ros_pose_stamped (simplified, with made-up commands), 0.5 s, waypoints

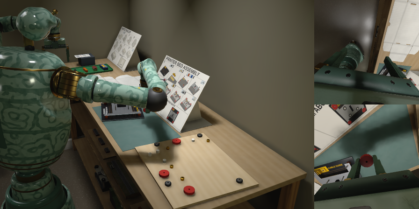R 469 -320 87, 0 0 -100, -78 -62 0, 35. L 463 286 239, 0 0 -100, 78 -62 0, 110. Base. Camera -659 -1074 720, 78 48 -41, 53 -85 1
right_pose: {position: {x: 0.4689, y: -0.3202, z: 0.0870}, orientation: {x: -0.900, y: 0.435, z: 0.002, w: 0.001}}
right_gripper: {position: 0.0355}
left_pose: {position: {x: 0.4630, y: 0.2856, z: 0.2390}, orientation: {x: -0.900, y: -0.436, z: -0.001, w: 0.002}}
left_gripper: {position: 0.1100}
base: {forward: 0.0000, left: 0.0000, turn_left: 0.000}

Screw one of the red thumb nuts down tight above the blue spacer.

right_pose: {position: {x: 0.6053, y: -0.1724, z: 0.0877}, orientation: {x: -0.938, y: 0.346, z: 0.001, w: 0.001}}
right_gripper: {position: 0.0001}
left_pose: {position: {x: 0.4629, y: 0.2858, z: 0.2389}, orientation: {x: -0.900, y: -0.436, z: 0.000, w: 0.002}}
base: {forward: -0.0001, left: -0.0002, turn_left: 0.000}
